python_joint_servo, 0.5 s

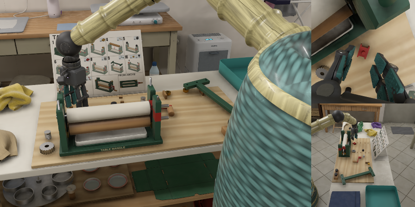R joints 118 28 33 82 -53 -57 -58, 867 -271 115, -2 0 -100, 100 -4 -2, 46. Torso joints 658. Base. Camera 65 462 706, 46 -74 -49, -84 -54 2
arm.servo_j([2.053, 0.487, 0.577, 1.427, -0.925, -0.993, -1.019])
arm.gripper.move(0.046)
torso.move(0.658)
base.move(0.000, 0.000, 0.000)

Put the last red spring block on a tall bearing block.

arm.servo_j([1.990, 0.487, 0.552, 1.414, -0.943, -0.912, -1.028])
